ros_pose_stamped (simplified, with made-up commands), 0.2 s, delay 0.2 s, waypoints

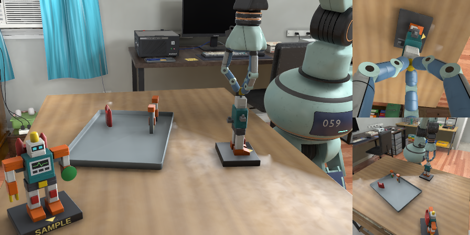R 236 -384 191, 2 -2 -100, 33 94 -1, 8, tips 0 -12 146, 9 5 146, -11 7 146. Base. Camera 1053 -667 423, -93 14 -35, 14 99 1
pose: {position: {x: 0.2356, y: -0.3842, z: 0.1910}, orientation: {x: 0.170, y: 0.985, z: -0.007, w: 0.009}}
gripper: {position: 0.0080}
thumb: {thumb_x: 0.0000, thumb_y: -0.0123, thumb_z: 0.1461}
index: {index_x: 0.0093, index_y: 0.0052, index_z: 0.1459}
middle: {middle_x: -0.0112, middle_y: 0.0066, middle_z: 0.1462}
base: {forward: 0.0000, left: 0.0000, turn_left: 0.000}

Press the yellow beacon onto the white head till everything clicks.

pose: {position: {x: 0.2358, y: -0.3847, z: 0.1795}, orientation: {x: 0.170, y: 0.985, z: -0.004, w: 0.006}}
gripper: {position: 0.0000}
thumb: {thumb_x: 0.0000, thumb_y: 0.0005, thumb_z: 0.1393}
index: {index_x: -0.0073, index_y: -0.0038, index_z: 0.1350}
middle: {middle_x: 0.0048, middle_y: -0.0044, middle_z: 0.1353}
base: {forward: 0.0001, left: 0.0000, turn_left: 0.000}
